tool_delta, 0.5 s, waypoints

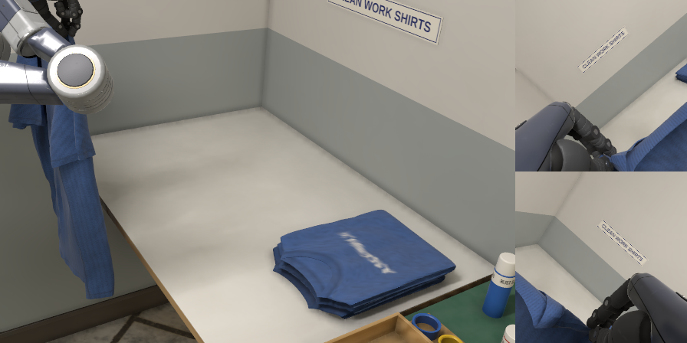R -358 363 1222, 25 94 24, 68 -35 64, 0, tips 15 40 125, 24 50 126, 6 51 125, -10 43 56, -22 42 51. L -486 363 1418, 31 94 15, -85 34 -40, 0, tips 14 -39 125, 25 -48 125, 6 -50 126, -10 -43 56, -22 -42 51. Base. Camera 1692, 3 47 88, 100 -7 0

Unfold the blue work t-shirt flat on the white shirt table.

R500483545t506541477i494481490m498482488r500500500l500500501 L499516545t506460477i492519490m497520487r500500500l500500500 B500500500
